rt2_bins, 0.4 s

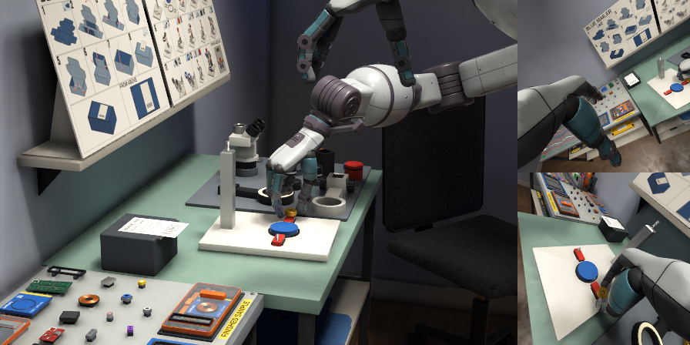R 743 6 48, 0 0 -100, 79 62 0, 15, tips 20 34 153, 24 82 155, 9 55 88. L 567 445 426, 0 0 -100, -100 0 0, 119, tips 22 14 152, 30 -130 154, 6 -130 154. Base. Camera 436 1715 662, 21 -93 -30, -98 -22 1

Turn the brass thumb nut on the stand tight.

0 128 128 128 128 128 128 253 114 136 128 141 119 128 128 128 128 128 128 128 128 128 128 0 128 128 128 128 128 128 128 128 128 128 128 128
